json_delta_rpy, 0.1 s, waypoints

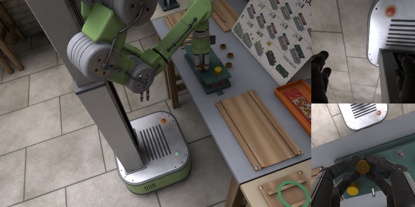R 315 -96 891, 0 0 -100, 30 95 0, 13, tips 19 -14 147, 18 14 147, -18 14 147, -18 -15 147. L 66 215 525, -24 12 -96, -2 -99 -12, 126, tips 18 74 147, 18 -74 147, -18 -74 147, -18 74 147. Base. Camera 21 -769 1601, 7 62 -78, 94 -30 -15

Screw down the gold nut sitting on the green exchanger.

{"right": {"position": {"x": 0.7, "y": -0.4, "z": 0.7}, "rotation": {"roll": 0.0, "pitch": 0.0, "yaw": 53.9}, "grip": 0.11, "index": {"index_x": 0.0, "index_y": 0.3, "index_z": 0.1}, "middle": {"middle_x": 0.0, "middle_y": 0.7, "middle_z": 0.2}, "ring": {"ring_x": 0.0, "ring_y": 0.1, "ring_z": 0.0}}, "left": {"position": {"x": 0.0, "y": 0.1, "z": -0.1}}, "base": {"forward": -0.6, "left": -0.1, "turn_left": 0.0}}
